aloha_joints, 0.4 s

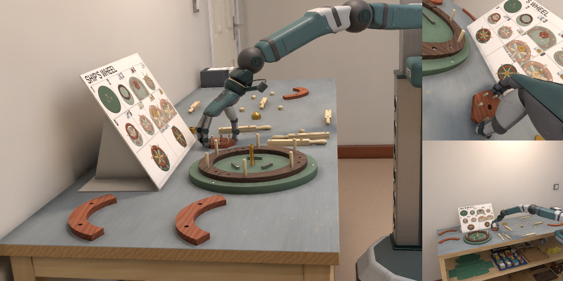R joints 57 74 38 32 0, 499 -661 16, 0 0 -100, 54 -84 0, 72, tips 15 4 124, 24 91 125, 7 91 125. Torso joints 597. Base. Camera 2009 -350 417, -94 -21 -25, -20 98 -7
[1.003, 1.289, 0.655, 0.554, 0.001, 0.75, 0.015, 0.004, 0.124, 0.024, 0.091, 0.125, 0.007, 0.091, 0.125, 0.597, 0.000, 0.000, 0.000]

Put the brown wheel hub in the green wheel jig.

[1.006, 1.186, 0.763, 0.548, -0.001, 0.58, 0.016, 0.025, 0.123, 0.023, 0.080, 0.125, 0.007, 0.079, 0.124, 0.597, 0.000, 0.000, 0.000]
